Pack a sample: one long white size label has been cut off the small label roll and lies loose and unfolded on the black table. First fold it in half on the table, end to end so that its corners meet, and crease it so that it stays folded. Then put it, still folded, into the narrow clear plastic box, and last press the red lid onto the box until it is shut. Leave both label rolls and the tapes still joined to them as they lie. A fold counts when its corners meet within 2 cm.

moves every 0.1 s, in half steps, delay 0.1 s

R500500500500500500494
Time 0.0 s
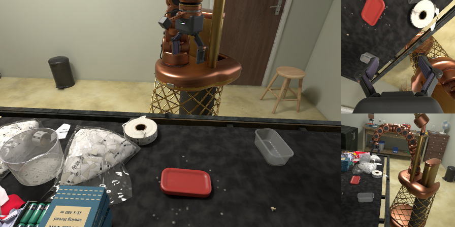C535 R514560409500600500434500575096e514479466

R481508501500502500500
R452522504500506500485
R426532506500512500500
R412540508500514500487
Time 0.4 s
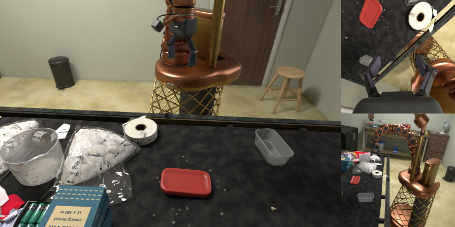C535 R507563410500600500436500577082e511479465

R402544509500514500500
R400544508500514500486
R400544508499516502500
R402544509499516502486
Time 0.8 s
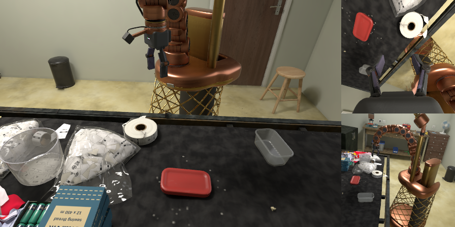C535 R487572412501600500445500583066e498483464

R400544508499514502500
R400544508499514502486
R402544509499514502500
R402544509499514502486
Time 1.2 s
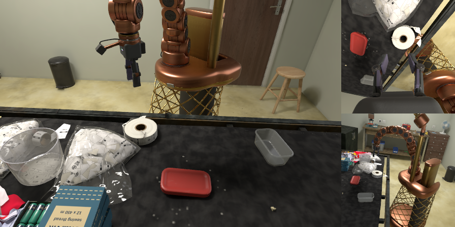C535 R466582413501600500454500589049e483488462

R400544508499516502500
R400546508499516502487
R401544506499514502500
R401544506499514502486
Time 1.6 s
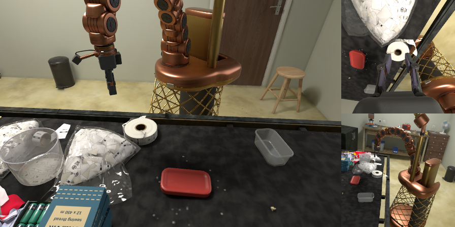C535 R444592415501600500465500594032e468495461

R400544508501514503500
R402546509501514503486
R402544509499516502500
R400544508499516502489
